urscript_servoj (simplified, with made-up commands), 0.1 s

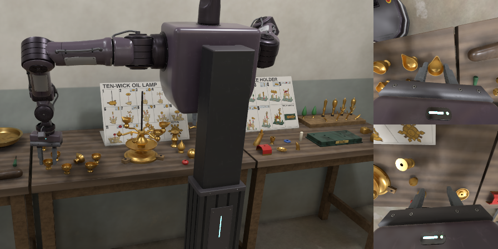R joints 103 34 -128 109 -58 1 -25, 426 -156 921, 0 0 -100, 10 -99 0, 56. L joints 80 86 -119 91 -52 -2 79, 335 521 833, 0 0 -100, 27 96 0, 39. Torso joints 812. Base. Camera -1132 511 1536, 87 -34 -35, -34 -94 6
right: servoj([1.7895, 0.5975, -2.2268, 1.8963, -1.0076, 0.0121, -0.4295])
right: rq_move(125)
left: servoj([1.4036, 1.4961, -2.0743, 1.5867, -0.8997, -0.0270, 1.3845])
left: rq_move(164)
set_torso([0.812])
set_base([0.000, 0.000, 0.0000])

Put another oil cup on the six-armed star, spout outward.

right: servoj([1.7895, 0.5985, -2.2273, 1.8956, -1.0069, 0.0125, -0.4311])
left: servoj([1.4368, 1.5284, -2.0140, 1.7667, -1.0040, -0.1150, 1.4651])
left: rq_move(185)
set_base([0.000, 0.000, -0.0001])
